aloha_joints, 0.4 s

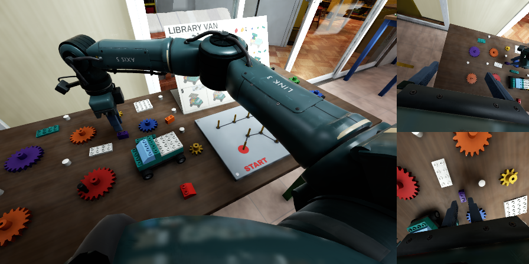R joints 95 0 -95 58 -83 89 -26, 537 32 61, 0 0 -100, 99 -12 0, 25. L joints 16 105 29 112 107 -94 28, 369 401 340, 56 1 -83, 0 -100 -1, 110. Torso joints 229. Base. Head -26 46. Camera 102 -35 398, 63 -30 -72, -44 -90 0
[0.279, 1.840, 0.509, 1.948, 1.866, -1.642, 0.492, 1.00, 1.664, 0.000, -1.650, 1.006, -1.452, 1.558, -0.453, 0.23, 0.229, 0.000, 0.000, 0.000, -0.451, 0.800]

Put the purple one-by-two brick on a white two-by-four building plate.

[0.279, 1.839, 0.509, 1.948, 1.866, -1.643, 0.492, 1.00, 1.659, 0.001, -1.652, 1.010, -1.454, 1.553, -0.449, 0.23, 0.229, 0.000, 0.000, 0.000, -0.449, 0.800]
